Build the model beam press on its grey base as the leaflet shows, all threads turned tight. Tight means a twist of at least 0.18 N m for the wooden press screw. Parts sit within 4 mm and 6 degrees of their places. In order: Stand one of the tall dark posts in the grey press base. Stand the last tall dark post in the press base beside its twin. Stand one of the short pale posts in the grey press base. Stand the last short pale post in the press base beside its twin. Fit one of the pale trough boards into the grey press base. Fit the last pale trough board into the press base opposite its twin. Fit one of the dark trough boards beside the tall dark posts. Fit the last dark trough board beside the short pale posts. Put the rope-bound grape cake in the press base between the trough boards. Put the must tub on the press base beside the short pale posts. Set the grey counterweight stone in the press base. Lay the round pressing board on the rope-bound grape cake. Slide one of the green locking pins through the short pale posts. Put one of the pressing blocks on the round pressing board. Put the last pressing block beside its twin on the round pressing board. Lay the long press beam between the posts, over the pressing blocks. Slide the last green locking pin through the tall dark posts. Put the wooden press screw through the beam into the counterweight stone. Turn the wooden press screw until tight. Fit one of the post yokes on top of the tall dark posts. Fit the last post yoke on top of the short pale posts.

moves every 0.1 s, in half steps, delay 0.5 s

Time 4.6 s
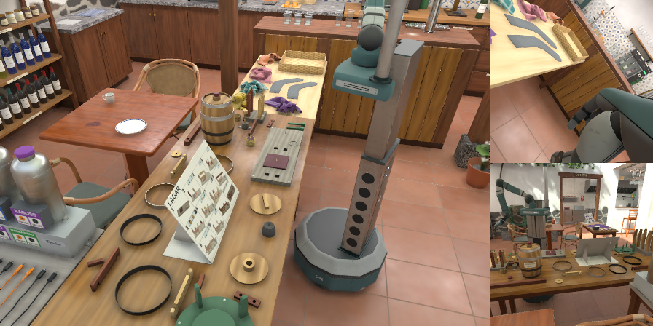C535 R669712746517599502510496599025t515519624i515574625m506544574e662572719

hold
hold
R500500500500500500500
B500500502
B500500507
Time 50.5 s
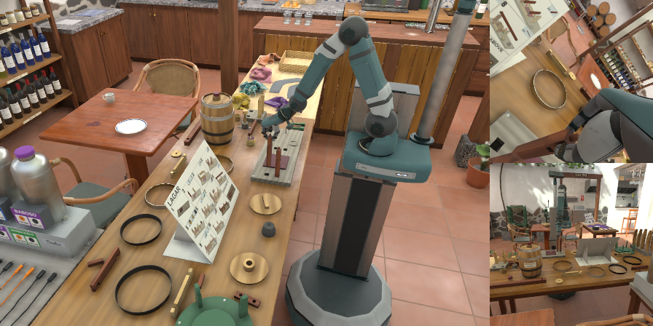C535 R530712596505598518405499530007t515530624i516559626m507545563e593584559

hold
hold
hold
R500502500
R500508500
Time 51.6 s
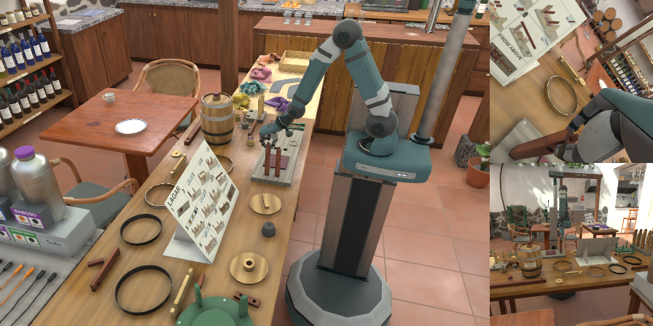C535 R528718591505598517404500527007t515530624i516559626m507545563e588586560

R500510500
R500510500
R500508500
hold
hold
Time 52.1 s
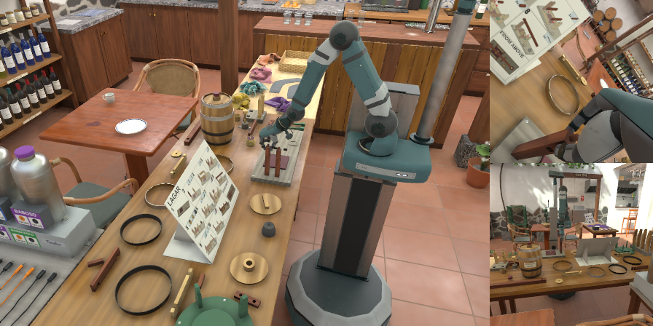C535 R528721591505598517404500527007t515530624i516559626m507545563e586588561

Rt502516495i502485495
Rt501507498i501494498
Rt500499500i500501500
Rt500497500i500502500
Rt500495500i500504500
Rt500494500i500508499m500500503
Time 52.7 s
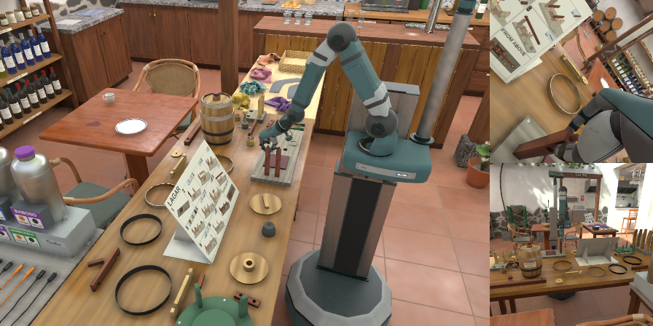C535 R528722591505598517404500527007t515530624i515560626m507545563e584589561

Rt500497500m500500505
Rt500501500i500504500m500497506
Rt500501500m500499507
R500492500t500501500i500499500m499500506
R500480500
R500468498
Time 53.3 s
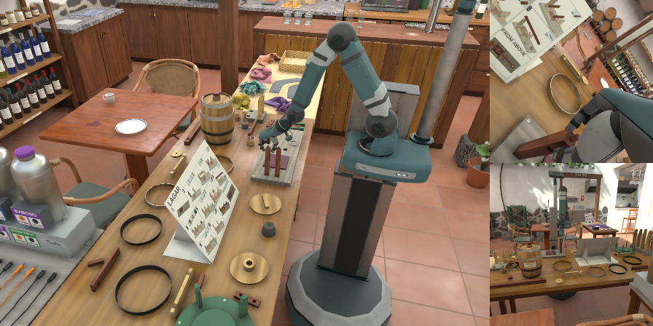C535 R528722591505598517404500527017t515524624i515568625m507544566e584589561

R500458498m500500501
R500456500
R500460500
R500474500
hold
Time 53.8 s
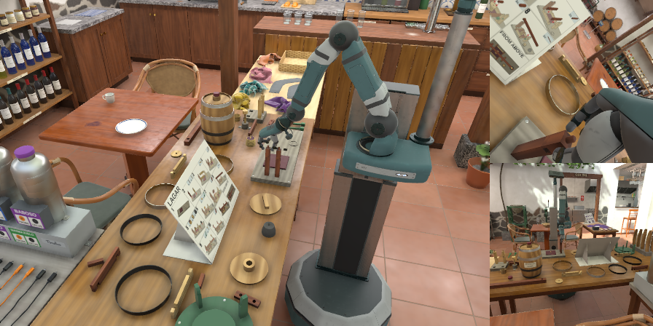C535 R528718590505598517404500527016t515525624i516568625m506543573e588586560

hold
hold
R475500508504494500500t500496500i500504500
R448498517506490499500t500494500i500506500
R426498521508486499500
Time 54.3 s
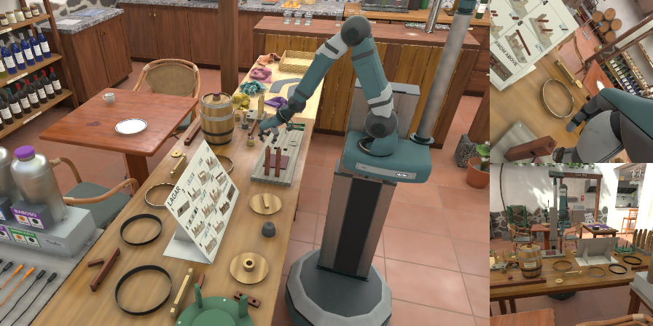C535 R528710590505598517404500527016t515525624i516568625m506543574e594582556

R413496521510484499500
R409496521510484499500
R407496521510484499500
R404498518510484499500
R404500514510484501500
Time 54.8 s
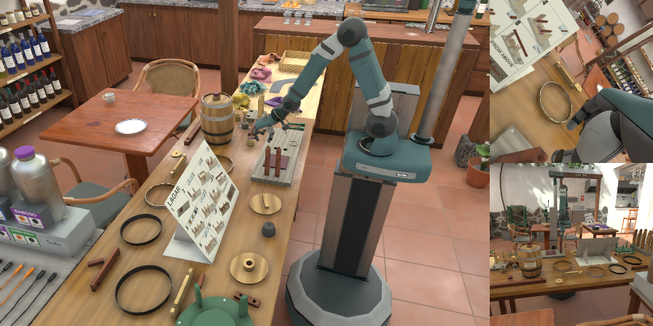C535 R518710594504598521402500520023t515520624i516574625m506543574e589585558

R408504513510484501500
R419512510510486501500
R447530505506490501500
R480542500
R498530498
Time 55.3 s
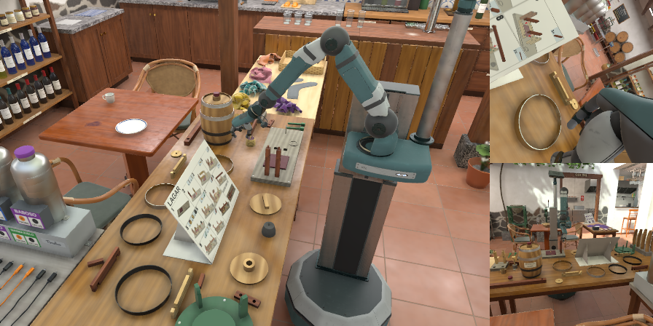C535 R493709600501595530400500504025t515519624i516574625m506543574e576594561

hold
hold
hold
hold
B495500498
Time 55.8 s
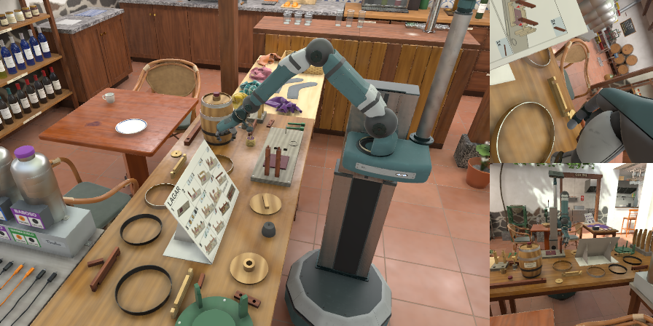C535 R481716601499594534400500497025t515519624i516574625m506543574e567603564

B485500494
B474500489
R501500506 B465501484
B456501480
B449501478
R502500502 B443501476
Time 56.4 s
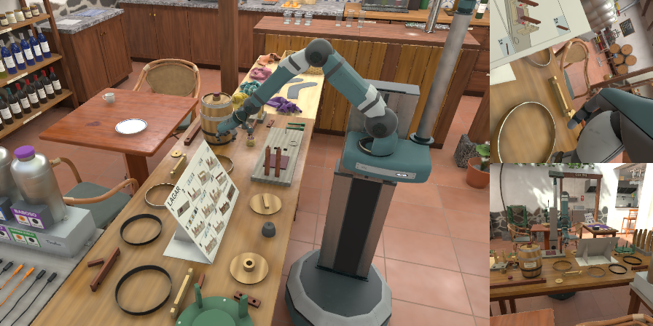C535 R481716602499594535400500497025t515519624i516574625m506543574e568603566

B438502473
B434502472
B433502472
B433502473
B436502473
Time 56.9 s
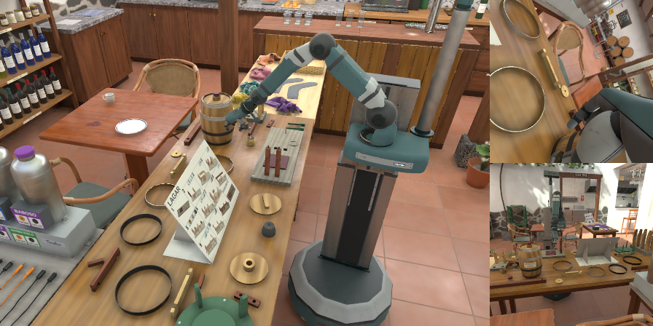C535 R493716635502594534400500504025t515519624i516574625m506543574e578603595

B439501475
B444501477
B451501478
B460501481
R497498496 B468501487
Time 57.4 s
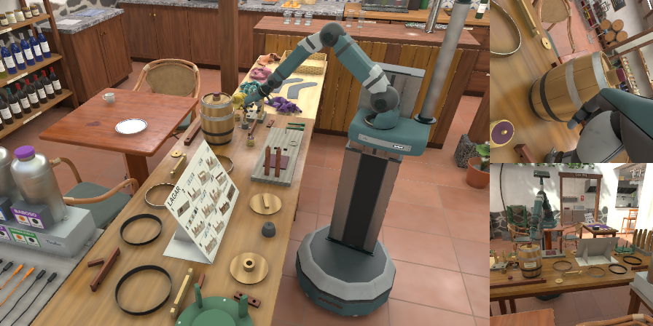C535 R516717683505594534401500515025t515519624i516574625m506543574e596603634

B478500492
B488500496
hold
hold
hold
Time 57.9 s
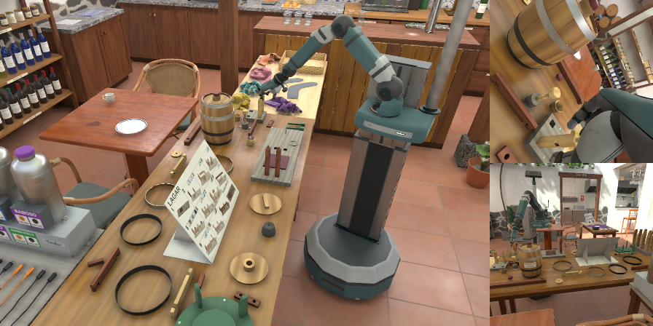C535 R537716718508594533403500523025t515519624i516574625m506543574e611603660

hold
R477500518
R453500533
R444502538
R444500538
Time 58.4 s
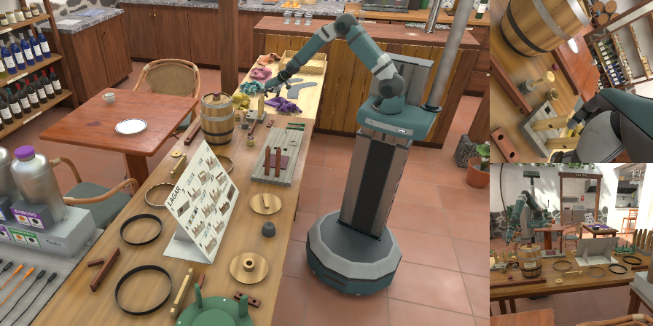C535 R540716722508594533403500524025t515519624i516574625m506543574e613603663

R453498533
R464498525
R480500514
R492500503
hold
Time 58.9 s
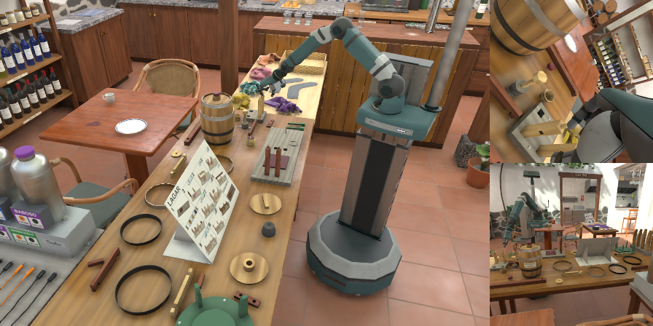C535 R530716730509594533403500524025t515519624i516574625m506543574e608612666

hold
R500524498500500500500
R500546498
R498548498
R500540498
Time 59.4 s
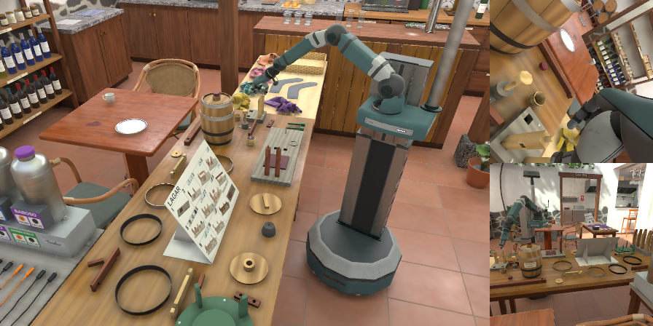C535 R524716734508594533403500524025t515519624i516574625m506543574e606616668

R500530498
R502522500
R500512500
hold
hold
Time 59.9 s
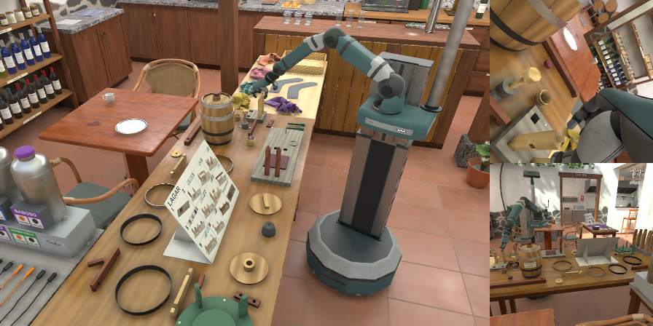C535 R524725734508594533403500524025t515519624i516574625m506543574e604621670

hold
Rt500506500i499496500
hold
Rt500505500i500496500
Rt500504500i500495500
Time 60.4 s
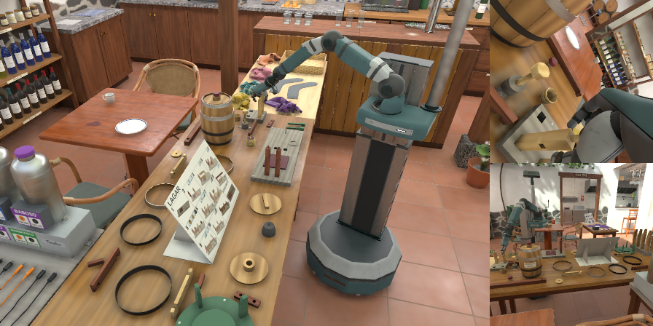C535 R524729734508594533403500524025t515519624i516574625m506543574e603623670

Rt500504500
Rt500504500i500495500
Rt500504500i500495500
Rt500504500i500495500
Rt500504500i500495500
Rt500504500i501495500
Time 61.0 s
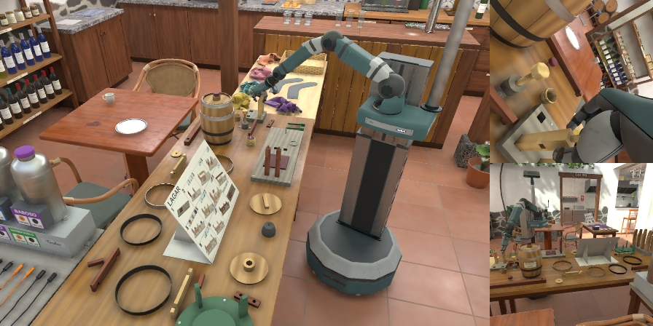C535 R524729734508594533403500524014t515527624i515568625m506543574e603623670

Rt500505498i501494498
Rt501512496i502488496m500500497
Rt502518493i503483493
Rm500500497
R500494500t501518494i502483494m500500497
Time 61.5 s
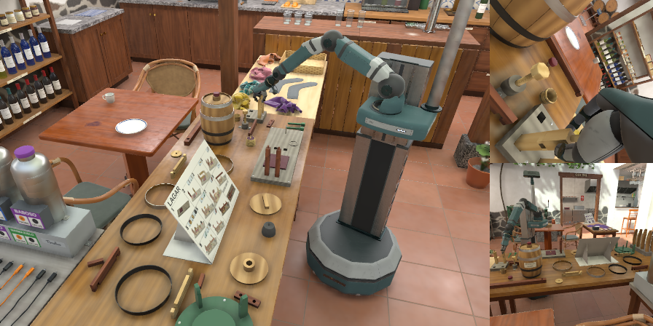C535 R524729734508594533403500524007t515531625i515563626m506543574e603623670

R500482500m500500497
R504466499m500500497
R510454498500502500500
R530452495m500500497
R561460489500506500500
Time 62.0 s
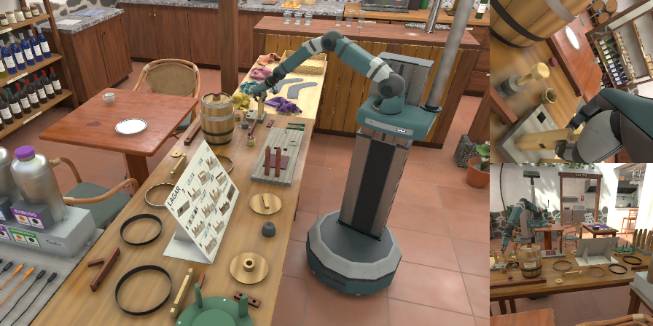C535 R524728734508594533403500524005t516532624i516561625m506543570e603623670

R584470483500508500500m500500497
R594478479500508498500
R594482477500508498500
R590484478500508498500t502517495m500501498
R582486480500506498500
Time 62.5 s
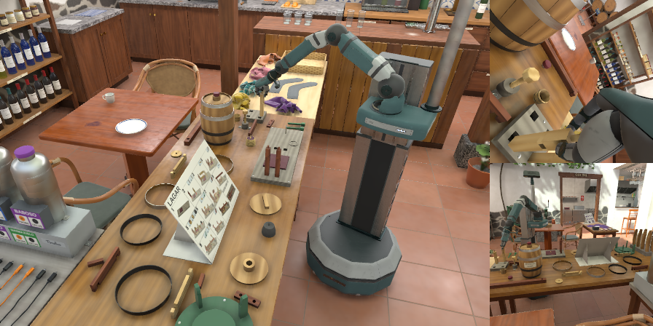C535 R531718732508594533403500526005t515532624i515562625m506544566e608612667

R568490482500506498500
R545494488
R519496495
hold
R500500502
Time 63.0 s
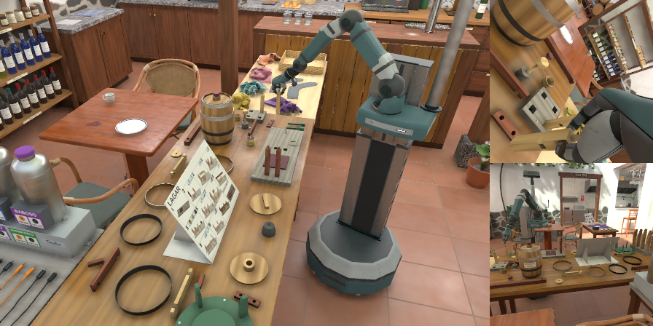C535 R555713726511594532405500532006t515532624i515562625m506544563e621597662

hold
hold
R500500502 B501500501
B508500504
B520500510
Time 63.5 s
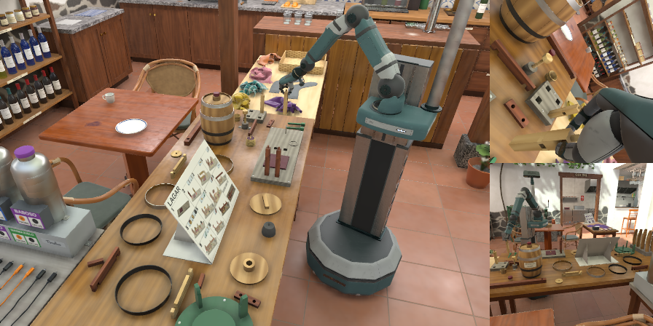C535 R561712724512594532406500534006t515532624i515562625m506545562e624594661

B534501517
B546501523
B554501525
R500498498 B559501527
B559502529
B556502527
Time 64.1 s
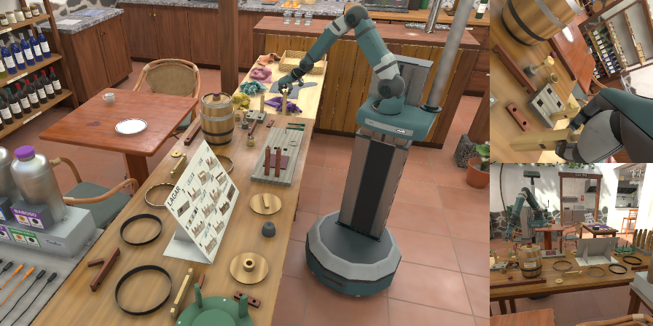C535 R556712718511594532405500532006t515532624i515562625m506545562e619594653

B549501522
B539501516
R502500506 B527500513
R502500504 B512500506
hold
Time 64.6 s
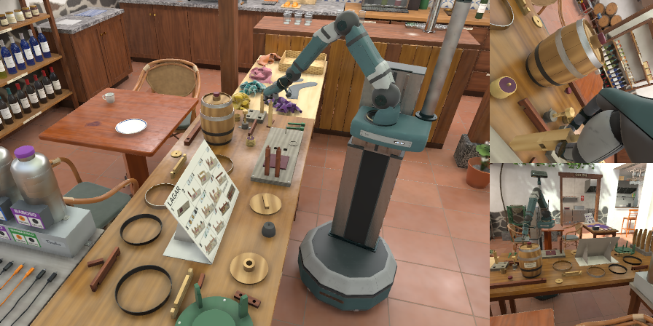C535 R532712679508594533402500522006t515532624i515562625m506545562e601594621

hold
hold
hold
hold
hold
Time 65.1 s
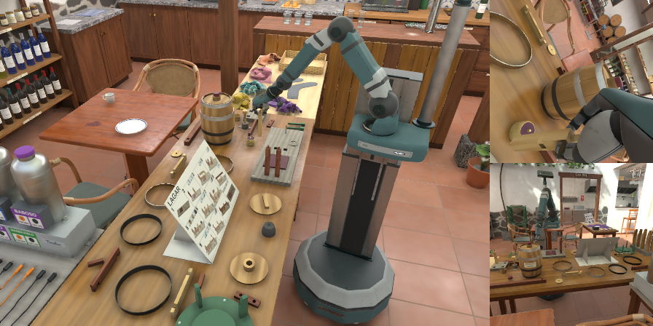C535 R522712659506594534402500518006t515532624i515562625m506545562e595594608

hold
hold
hold
R536506488500502500500
R570510474500504500500
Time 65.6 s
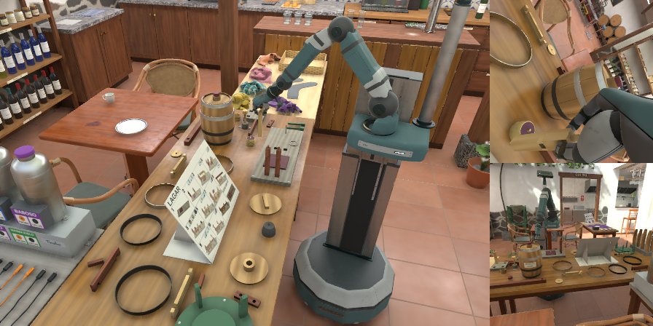C535 R522712660506594533402500518006t515532624i515562625m506545562e595594608

R588512466500506502500
R590514464500506502500
R588516464498506500500
R584514466498506498500
R572512470500504500500
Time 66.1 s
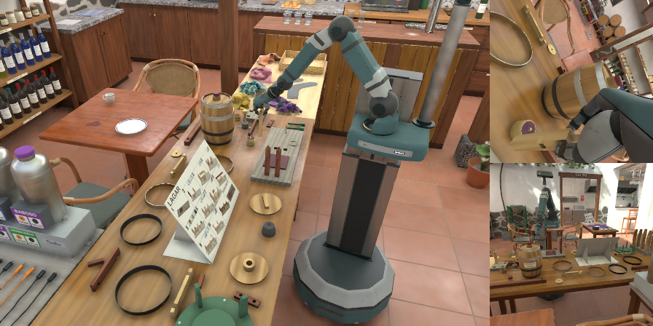C535 R527713658507594533402500519006t515532624i515562625m506545562e598592607

R556508476500504500500
R530504488
R510502498
hold
hold
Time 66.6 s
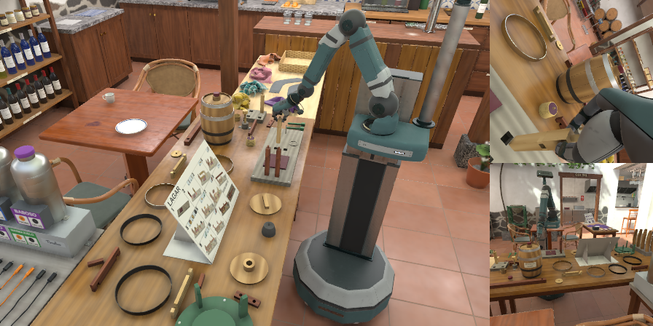C535 R550716648507594533403499524006t515532624i515562625m506545562e606586604

R498512500500498498500
R498524498502496498500
R498526498
R498520500
R500510500
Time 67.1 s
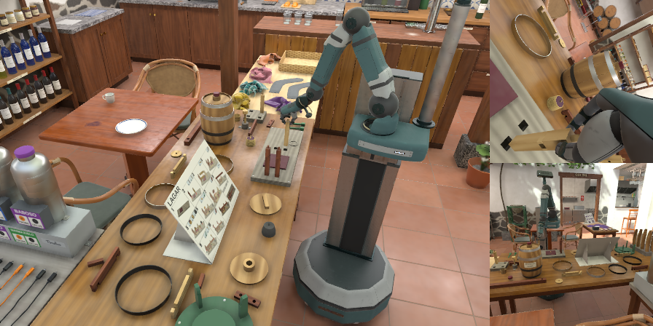C535 R556717646508594533403499526006t515532624i515562625m506545562e607585604

hold
hold
hold
hold
R500500500
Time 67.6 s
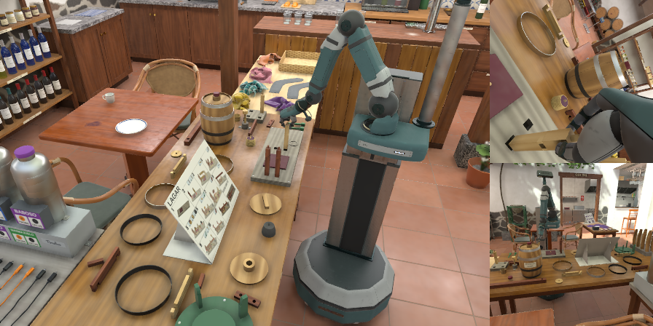C535 R556723645508594533403500524006t515532624i515562625m506545562e603589607

R500504500
R500508500
R500508500
R500510500
R500510500
R500510500
R500508500
R500508500
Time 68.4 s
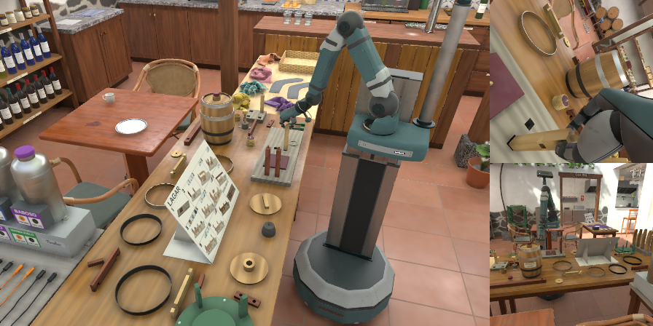C535 R556724645508594534403500524006t515532624i515562625m506545562e602590608

R500510500
R500510500
R500508500
hold
hold
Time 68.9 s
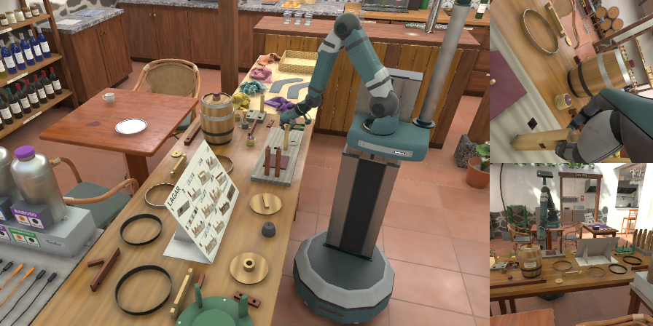C535 R556727645508594534403500524006t515532624i515562625m506545562e600592609

Rt502513496i502487496
Rt501504499i501496499
Rt500499500i500501500
Rt500497500i500503500
Rt500495500i500505500
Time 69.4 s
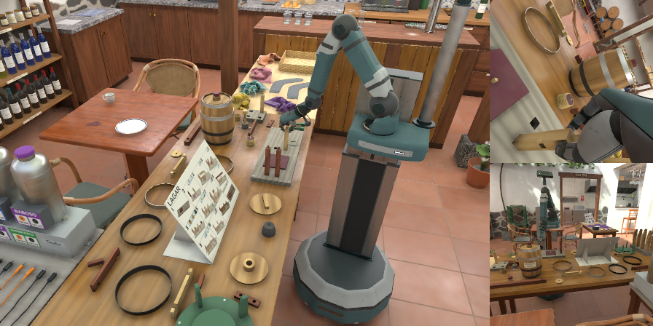C535 R556728645508594534403500524006t515532624i515562625m506545562e599593610

Rt500494500i500505500m500499505
Rt500496500i500503500m500499506
Rm500500506
R500498500m500500506
R500490500m500500505
R500478500m500499503
R500466500m500500502
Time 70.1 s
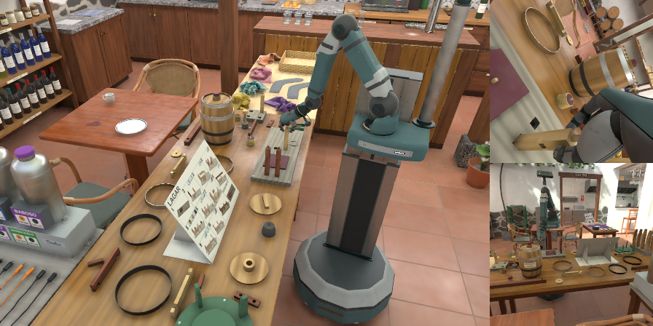C535 R556728645508594534403500524015t515526624i515568625m506543566e599593610

R500458500
R500456500m500501501
R500462500
R500478500
hold
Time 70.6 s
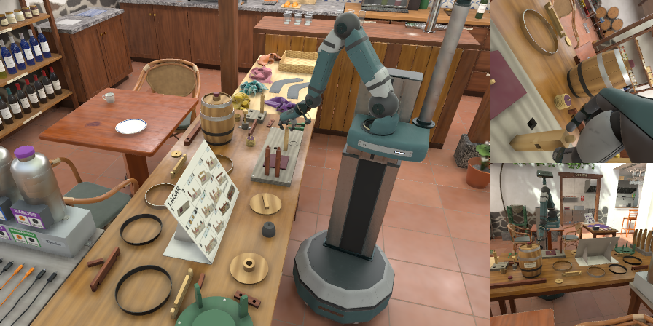C535 R556724646508594534403500524016t515525624i515569625m506543573e602590608

hold
hold
hold
R474500506498500500500t500494500i500506500
R444500514496498500500
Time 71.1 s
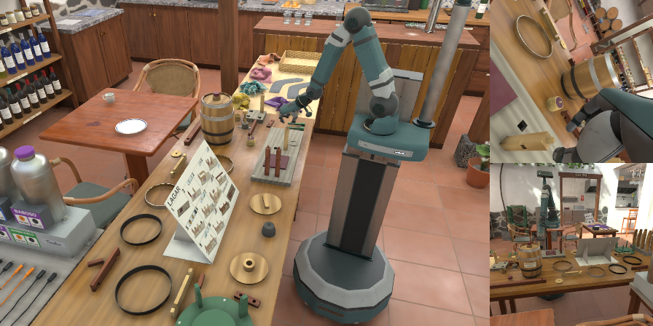C535 R556716645508594534403500524016t515525624i515569625m506544574e608585603

R420500518496496500500
R406500516496494502500
R402500512496494502500
R400500508496496502500
R400498506496496502500
R400498504496494502500
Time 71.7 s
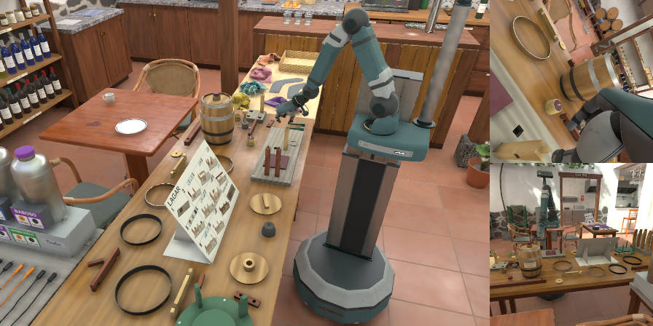C535 R548716648508595532403500523024t515520624i515574625m506544574e603587604

R400500500496494502500
R404500496496496502500
R420498494498496502500
R440498494498496502500
R466500496
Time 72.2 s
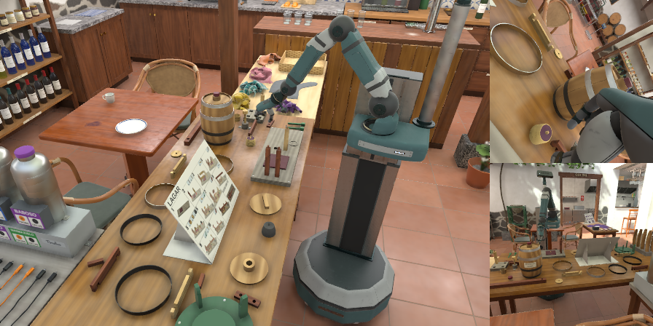C535 R521716651506596528402501518025t515519624i515575625m506544574e592596606

hold
hold
R502498498
hold
B494500499
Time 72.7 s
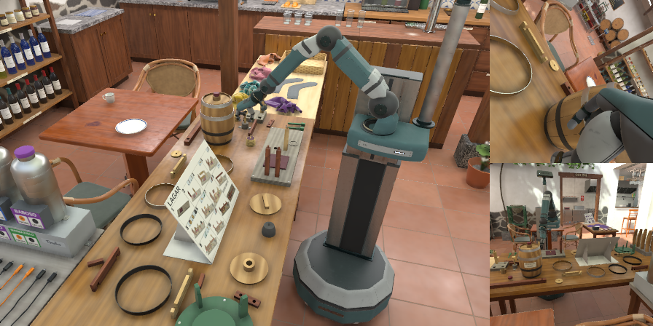C535 R500716651504597526401501515025t515519624i515575625m506544574e583604607

R500500500 B484500497
B473500495
B463500492
B454500491
B446501489
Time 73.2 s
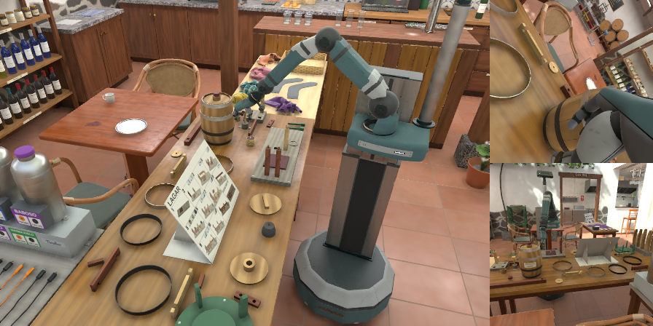C535 R499716650504597526401500515025t515519624i515575625m506544574e583604607

B440501488
B436501489
B434501490
B434501489
B437501490
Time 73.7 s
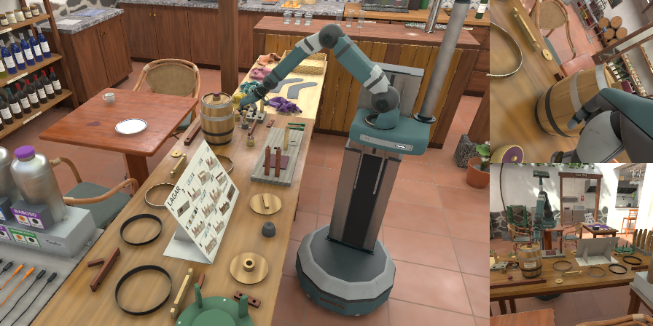C535 R508716670504597526401500517025t515519624i515575625m506544574e593604629

B440500491
B446500492
B453500491
B462500492
B472500495
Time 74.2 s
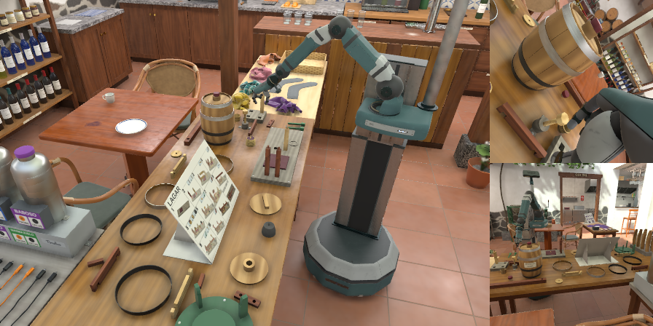C535 R528716709506597525402500521025t515519624i515575625m506544574e610604663

B483500496
hold
hold
hold
hold
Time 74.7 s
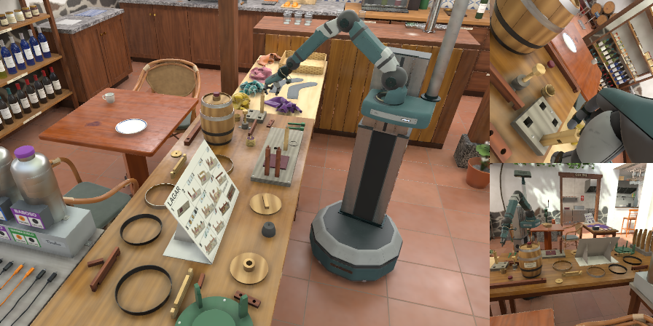C535 R542716736506597525403500524025t515519624i515575625m506544574e622604685

hold
hold
R496500502
R478500518
R457500535
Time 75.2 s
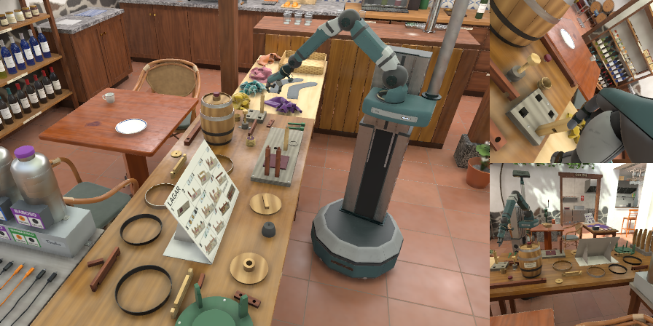C535 R544716738506597525403500525025t515519624i515575625m506544574e623604687

R444500542500502500500
R444500540
R453500535
R465500528
R482498516
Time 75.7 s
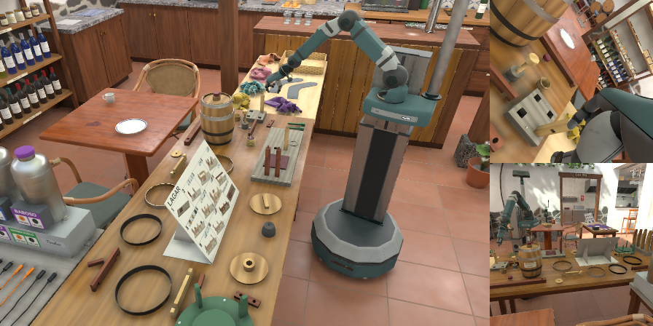C535 R541716741507597525403500525025t515519624i515575625m506544574e621608689

R494498505
hold
hold
R500526498
R502548496502498500500
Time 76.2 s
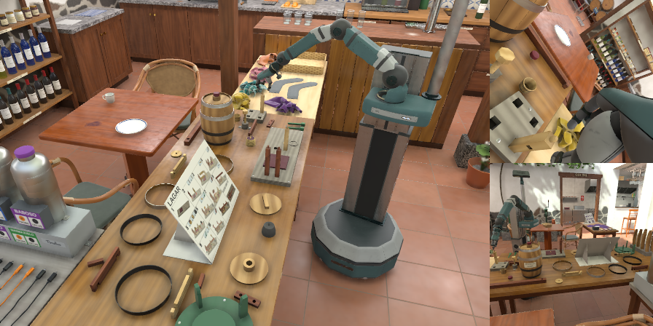C535 R528717751507597525403501525025t515519624i515575625m506544574e616617692

R500550498
R500540498
R502530500
R500522500
R500512500
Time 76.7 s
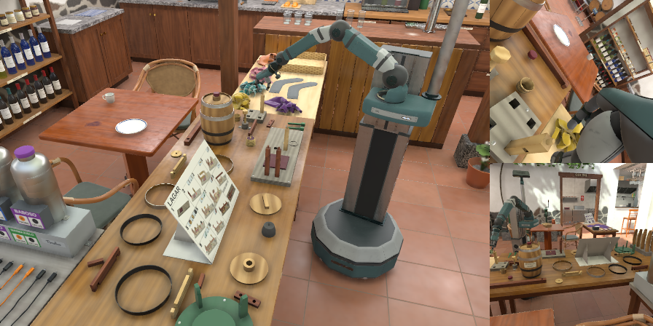C535 R528720751507597525403500525025t515519624i515575625m506544574e614620693

hold
hold
hold
Rt500505500i500495500
hold
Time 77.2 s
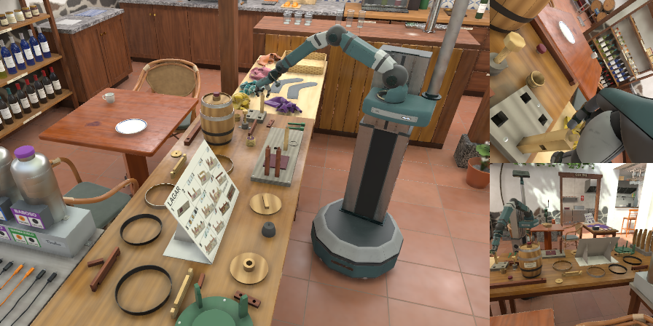C535 R528729750507596526403500524025t515519624i515575625m506544574e613625694

Rt500505500i500495500
Rt500504500i500495500
Rt500503500i500495500
Rt500503500i500495500
Rt500504500i500495500
Rt500504500i500495500
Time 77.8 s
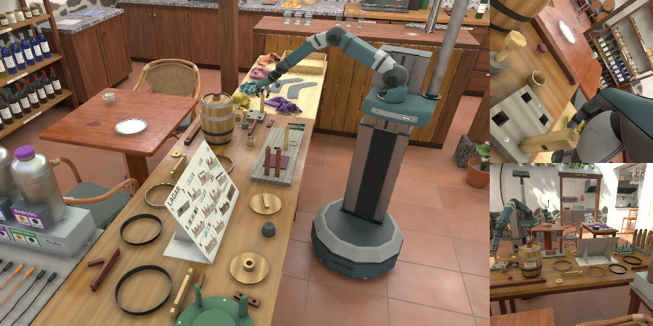C535 R528729750506596526403500524019t515524624i516570625m506544574e613624694

Rt500504500i500494500
Rt500499500i500499500
Rt500506498i501493497m500500499
Rt501514496i502487495m500500497
R500498500t502519494i503483494
